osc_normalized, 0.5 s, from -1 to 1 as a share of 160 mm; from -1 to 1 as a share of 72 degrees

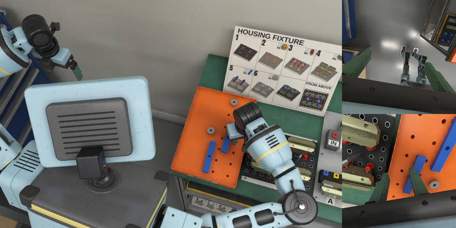R 472 -327 99, 0 0 -100, -51 86 0, 41. L 413 293 362, 0 0 -100, 0 -100 0, 110. Base. Camera -37 -343 1294, 40 22 -89, 35 -93 -8

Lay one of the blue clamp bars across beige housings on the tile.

[0.137, 0.288, -0.217, 0.000, -0.001, -0.377, 0.26, 0.000, 0.000, 0.000, 0.000, 0.000, 0.000, -1.00, 0.000, 0.000, 0.000]
